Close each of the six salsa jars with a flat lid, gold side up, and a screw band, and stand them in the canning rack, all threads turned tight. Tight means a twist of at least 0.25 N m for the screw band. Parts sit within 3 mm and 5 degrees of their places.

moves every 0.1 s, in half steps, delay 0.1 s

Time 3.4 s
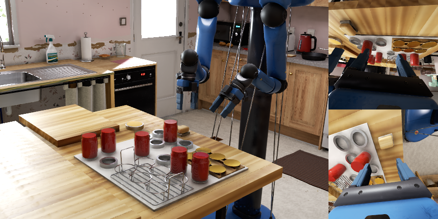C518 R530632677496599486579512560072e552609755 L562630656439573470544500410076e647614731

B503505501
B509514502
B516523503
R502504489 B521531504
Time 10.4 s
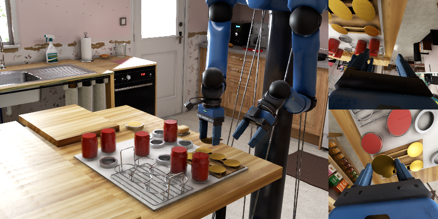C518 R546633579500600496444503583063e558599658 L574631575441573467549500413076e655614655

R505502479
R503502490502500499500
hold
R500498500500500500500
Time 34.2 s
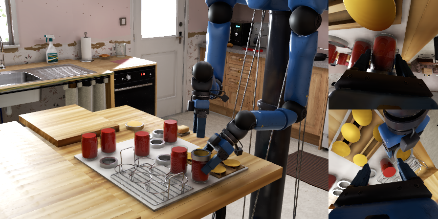C518 R536629593495598479505479402077e557609674 L536651566431569477531500405068e637619631

R497508621492510503500 L497424500498504501500
R497510608497508502500 L492404499498510501500
R498510588500506500500 L482394496500516500500
R498508566 L470396490500518500500
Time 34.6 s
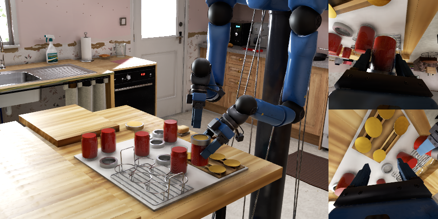C518 R535631615492596475500475403077e561616692 L534635566430568481526500403068e634619629

R497506544501502502500 L451412481501520502500
R498504524 L429440470500520503500
R500502510 L414474466498518501500
L406502469500518500500
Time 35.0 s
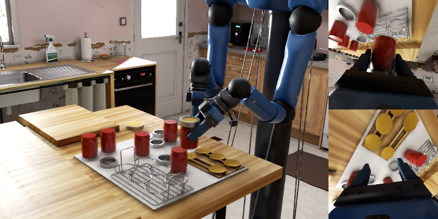C518 R535632623491596475499475403077e563618701 L522619562427568492511500401068e620616616

L404520476500520500500
L401528490498520501500
L400530506500518503500
L403528519500518503500
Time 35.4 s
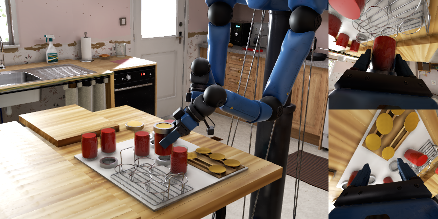C518 R535632623491597475499475403077e563618701 L500625558427569503496500400068e604608605

L404528531498518501500
L406530541498518501500
L415532542500514500500
L430532536500508500500
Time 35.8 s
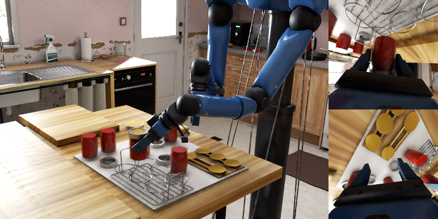C518 R535632623491597475499475403077e563618701 L479632565428568513483500402068e590599601

L448532528
R501500502 L470528517
L489520508
L500512503
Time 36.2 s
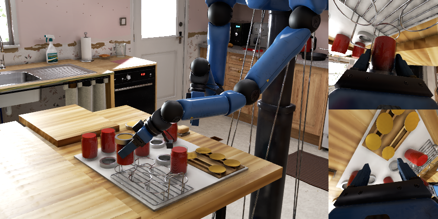C518 R535632623491597475499475403077e563618701 L469639570429569514480500402068e580591600

L500504500
hold
hold
hold
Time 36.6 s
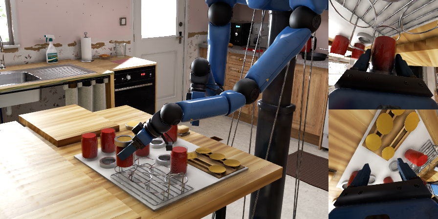C518 R535632623491597475499475403077e563618701 L468641570429569514480500402068e580590600

hold
hold
R503500500 L503494500
hold
L503496500
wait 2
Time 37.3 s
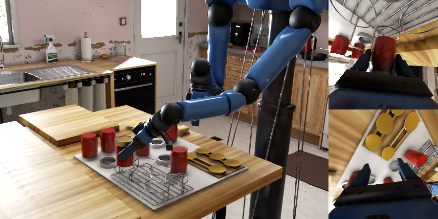C518 R535632623491597475499475403077e563618701 L469641570429569514480500402068e580590600

L501504502
L501514502
L500522500500502503500
L502524499
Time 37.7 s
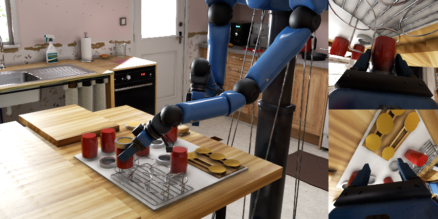C518 R535632623491597475499475403077e563618701 L468643570428568514480500402068e580590600

L503526500
L503526500
L501520502
L502514499
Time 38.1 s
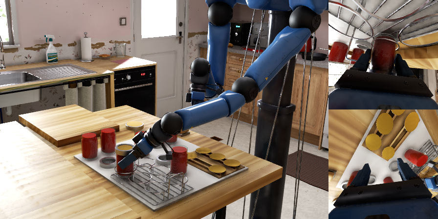C518 R535632623491597475499475403077e563618701 L468649570428568515480500402068e578588599

L501508502
L501504502500500500510
L501502502500500500506
hold
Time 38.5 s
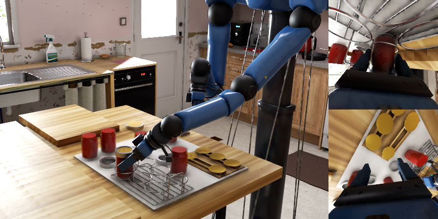C518 R535632623491597475499475403077e563618701 L468651570428568515480500402068e577587598

hold
hold
hold
L503498500
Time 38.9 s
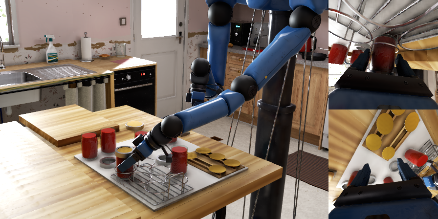C518 R535632623491597475499475403077e563618701 L468651570428568515480500402074e577587598

R505502496500498500500 L506494498
R511504492501494502495 L513486498
R523508484505476504500 L528466494
R533514474509456509500 L546450491500500500503
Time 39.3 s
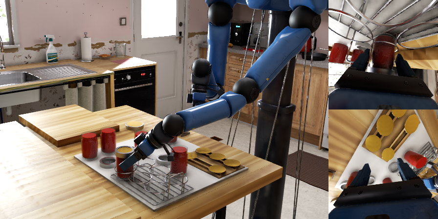C518 R537633622491597476503476403077e563618701 L471649569428568515480500402074e579589599

R541518468512434513500 L570448481502496499500
R544518465515416514500 L591454468502490499500
R546518464517406513500 L604466456500482497500
R546520464517402513500 L612478450499474496500
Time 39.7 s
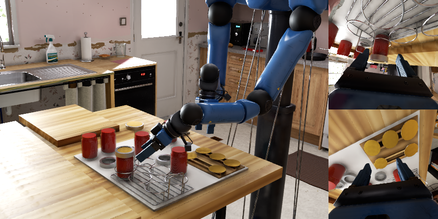C518 R546637615494598482555489418072e564617695 L487638564428568511485500401077e593602602

R544522465515402511500 L617484447500470497500
R544522465513402508500 L617486447500468497500
R544522465512402506500 L617486447499468496500
R544522465512402503500 L618486444501468494500
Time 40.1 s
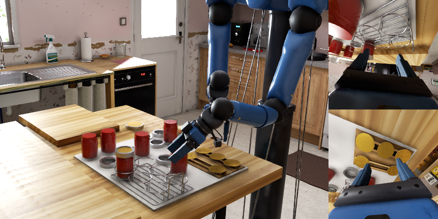C518 R556642607497599490597501478072e565615687 L513635552429570494509500400077e610611608

R544522465512404503500 L618488444502468496500
R542524467511406502500 L614490446500470497500
R542528467509420499500 L606490452500474497500
R538530467506440498500 L594490459500482497500
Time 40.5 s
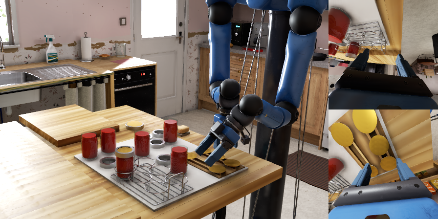C518 R565648599499600498588502548072e567611678 L539632540434572478531500405077e622615613

R526526478502466499500 L571494468500490497500
R515520489499488498500 L550496476
R506514495 L529496486
L514498495
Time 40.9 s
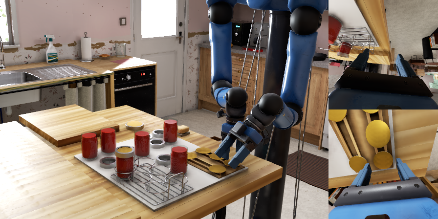C518 R570653594500600500575500566072e569609673 L553630534437573474537500407077e627616614

R498502501
hold
hold
hold
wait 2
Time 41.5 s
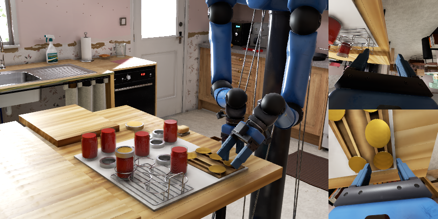C518 R570654595500600500575500566072e569609673 L554630534437573474537500407077e627616614

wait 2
R500508500
R502516499
R501522502
R501524502
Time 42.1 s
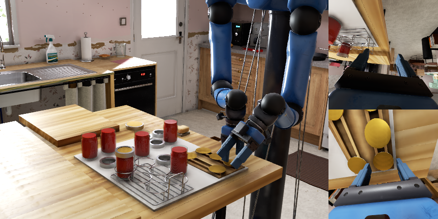C518 R570656594500600500576500566072e569609674 L554630534437573474537500407077e627616614

R500522500 L500500500
R500516500
R500508500
R500504500501500502488
